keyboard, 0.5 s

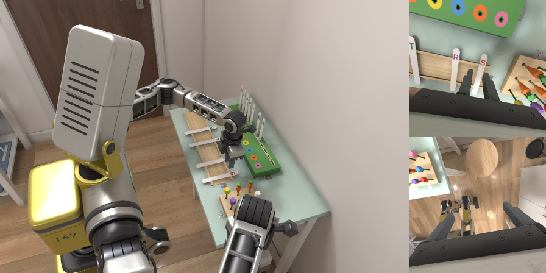R 92 686 268, 0 100 0, 37 0 -93, 110. L 100 875 709, -1 100 0, 30 0 -95, 23. Base. Camera 947, 1 72 69, 100 -1 0

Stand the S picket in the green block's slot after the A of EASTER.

L> a9 f20 s15 k3 j8
